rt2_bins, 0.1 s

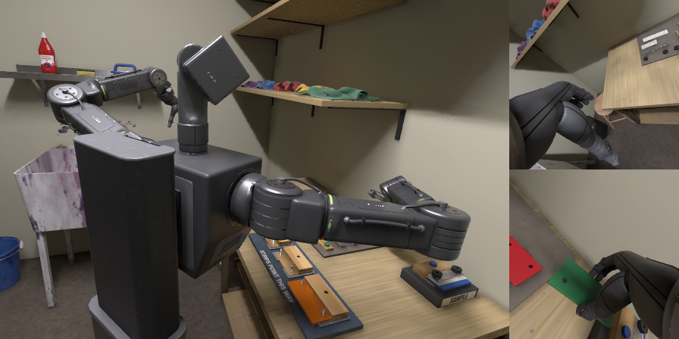R 608 -386 100, 1 1 -100, 90 -43 0, 47, tips 13 9 105, 20 69 106, 5 69 105, -8 35 49, -18 34 44. L 376 445 374, 0 0 -100, -100 0 0, 81, tips 13 10 103, 18 -89 104, 3 -90 105, -11 -90 102, -24 -88 86. Base. Camera -342 -445 559, 78 55 -31, 59 -81 6

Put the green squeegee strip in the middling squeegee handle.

0 128 128 128 128 128 128 151 128 128 128 128 128 128 128 128 128 128 128 128 128 128 128 128 129 128 128 128 128 0 128 128 128 128 128 128 128 128 128 128 128 128 128 128 128 126 125 128
